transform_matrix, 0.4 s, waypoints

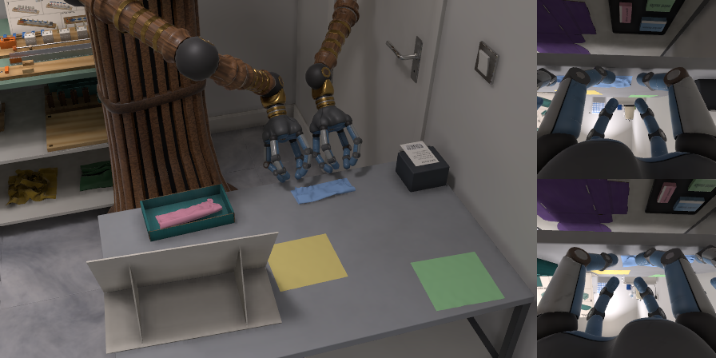R 544 177 43, 71 -15 -69, 62 59 51, 49, tips 0 -34 178, 35 0 178, 0 34 177, -34 0 177. L 576 332 43, 72 -15 -68, -33 79 -52, 56, tips 0 38 179, 41 1 179, 0 -37 178, -37 0 179. Base. Camera 1887 -675 1296, -68 39 -62, 50 86 -1
right matrix: -0.330 0.619 0.713 0.544 0.791 0.593 -0.149 0.177 -0.515 0.515 -0.685 0.043; gripper: 0.049; thumb: 0.000 -0.034 0.178; index: 0.035 0.000 0.178; middle: 0.000 0.034 0.177; ring: -0.034 0.000 0.177
left matrix: -0.615 -0.327 0.718 0.576 -0.597 0.787 -0.153 0.332 -0.515 -0.523 -0.679 0.043; gripper: 0.056; thumb: 0.000 0.038 0.179; index: 0.041 0.001 0.179; middle: 0.000 -0.037 0.178; ring: -0.037 0.000 0.179
base: 0.000 0.000 0.000

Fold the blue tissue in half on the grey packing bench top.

right matrix: -0.501 0.792 0.351 0.557 0.827 0.557 -0.076 0.172 -0.256 0.252 -0.933 0.056; gripper: 0.055; thumb: 0.000 -0.037 0.179; index: 0.037 0.000 0.179; middle: 0.001 0.037 0.179; ring: -0.037 0.000 0.179
left matrix: -0.792 -0.499 0.352 0.588 -0.555 0.829 -0.074 0.329 -0.255 -0.254 -0.933 0.056; gripper: 0.055; index: 0.038 0.001 0.179
